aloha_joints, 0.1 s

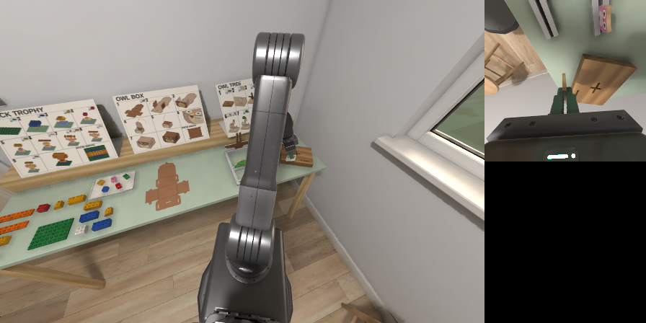R joints 6 42 97 -34 41 99, 533 -189 110, 3 -37 -93, 98 17 -4, 5. Torso joints 420. Base. Camera -89 8 711, 68 7 -73, 10 -100 0
[0.109, 0.739, 1.700, -0.592, 0.719, 1.733, 0.04, 0.420, 0.000, 0.000, 0.000]

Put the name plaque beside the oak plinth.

[0.187, 0.805, 1.528, -0.536, 0.846, 1.696, 0.00, 0.420, 0.000, 0.000, 0.000]
